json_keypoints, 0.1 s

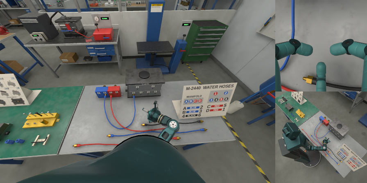R 452 9 84, 52 42 -74, -6 -85 -52, 34, tips 0 -25 136, 22 13 136, -22 13 137. Base. Camera 104 17 767, 61 14 -78, 22 -98 0
{"arm": {"points": [389.6, -41.6, 173.2, 453.4, 31.9, 98.0, 450.3, -14.4, 69.7], "thumb": [0.0, -25.0, 136.0], "index": [22.3, 12.9, 136.5], "middle": [-22.1, 12.8, 136.9]}, "base": [0.0, 0.0, 0.000]}

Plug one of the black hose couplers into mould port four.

{"arm": {"points": [373.1, -68.4, 160.9, 437.5, 7.4, 88.4, 426.6, -34.8, 55.3], "thumb": [0.0, -24.9, 136.0], "index": [22.3, 13.2, 136.7], "middle": [-22.4, 12.5, 136.8]}, "base": [-0.1, 0.0, 0.000]}
